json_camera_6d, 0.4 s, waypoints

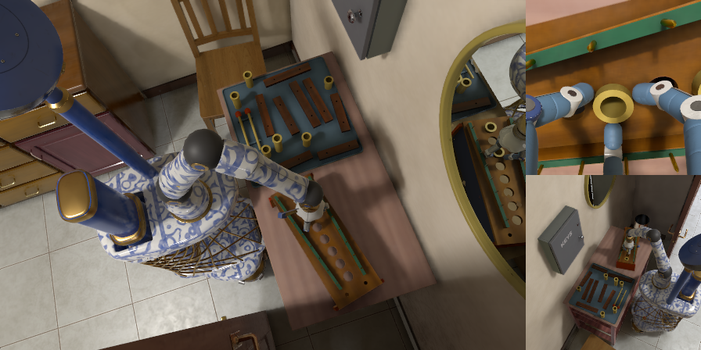R 157 132 1274, 11 32 94, 22 -93 29, 40, tips 0 -28 146, 24 14 146, -24 14 146. Base. Camera 1400, -11 -31 -94
{"arm": {"position": [0.157, 0.132, 1.274], "rotation": [-0.969, -0.171, 0.177, 0.218, -0.932, 0.290], "gripper": 0.040, "thumb": [0.000, -0.028, 0.146], "index": [0.024, 0.014, 0.146], "middle": [-0.024, 0.014, 0.146]}, "base": [0.000, 0.000, 0.000]}

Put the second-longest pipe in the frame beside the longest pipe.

{"arm": {"position": [0.144, 0.097, 1.245], "rotation": [-0.969, -0.171, 0.177, 0.218, -0.932, 0.290], "gripper": 0.049, "thumb": [0.000, -0.033, 0.147], "index": [0.028, 0.016, 0.146], "middle": [-0.028, 0.016, 0.146]}, "base": [0.000, 0.000, 0.000]}
